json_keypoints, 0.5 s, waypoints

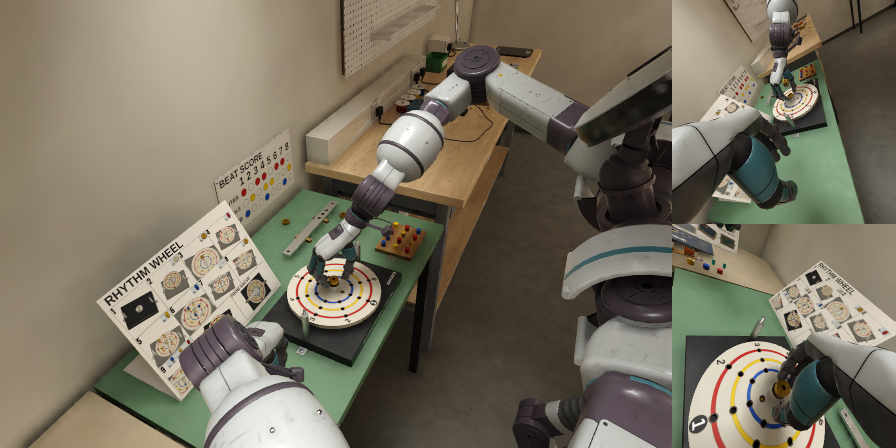R 677 -11 100, 0 -3 -100, 71 70 -2, 36, tips 21 30 153, 33 87 154, 9 86 154. L 597 387 216, 1 0 -100, -41 91 0, 42, tips 22 -27 153, 34 -89 154, 9 -89 154. Base. Camera 246 748 923, 39 -70 -60, -89 -46 -4
{"right": {"points": [676.4, -7.4, 219.7, 656.9, -30.4, 100.2, 696.8, 8.9, 99.2], "thumb": [21.0, 29.9, 153.1], "index": [33.3, 86.6, 154.2], "middle": [8.7, 86.1, 154.2]}, "left": {"points": [595.9, 386.8, 335.9, 584.5, 415.4, 215.8, 610.4, 358.7, 216.0], "thumb": [21.6, -26.6, 152.8], "index": [33.6, -89.1, 154.2], "middle": [8.5, -89.4, 154.2]}, "base": [0.0, 0.0, 0.000]}

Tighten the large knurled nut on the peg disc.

{"right": {"points": [678.9, -8.9, 220.2, 667.1, -36.3, 100.6, 690.4, 14.9, 99.9], "thumb": [20.9, 29.7, 153.1], "index": [33.3, 86.4, 154.1], "middle": [8.5, 86.0, 154.2]}, "left": {"points": [596.0, 387.3, 334.8, 584.6, 415.9, 214.7, 610.5, 359.2, 214.9], "thumb": [21.7, -26.5, 152.8], "index": [33.5, -89.1, 154.3], "middle": [8.5, -90.0, 154.3]}, "base": [0.1, -0.1, 0.000]}
